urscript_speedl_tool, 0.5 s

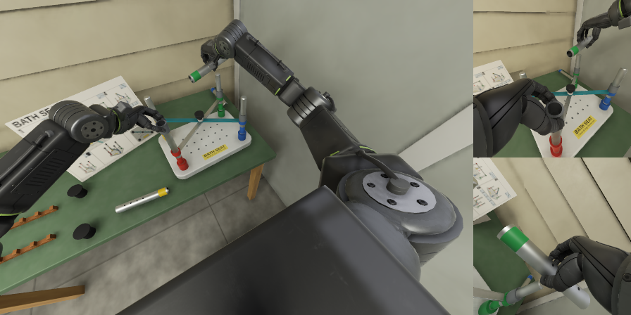R -101 305 649, -8 90 42, -69 -36 63, 25, tips 13 20 105, 18 57 105, 3 58 105, -10 57 102, -24 55 91. L -240 359 373, 58 79 19, 31 0 -95, 27, tips 13 -19 104, 20 -57 105, 5 -59 105, -8 -36 47, -18 -35 43. Base. Camera 652, 0 82 57, 100 0 0

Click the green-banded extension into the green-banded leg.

speedl(in_tool([0.000, 0.000, 0.000, 0.00, 0.00, 0.00]), a=5) # right
rq_move(224) # right
set_thumb([0.000, 0.000, 0.000]) # right
set_index([0.000, 0.000, 0.000]) # right
set_middle([0.000, 0.000, 0.000]) # right
set_ring([0.000, 0.000, 0.000]) # right
set_little([0.000, 0.000, 0.000]) # right
speedl(in_tool([-0.056, 0.000, 0.072, 0.00, 0.00, 0.00]), a=5) # left
rq_move(217) # left
set_thumb([0.000, 0.000, 0.000]) # left
set_index([0.000, 0.000, 0.000]) # left
set_middle([0.000, 0.000, 0.000]) # left
set_ring([0.000, 0.000, 0.000]) # left
set_little([0.000, 0.000, 0.000]) # left
set_base([0.000, 0.000, 0.000])
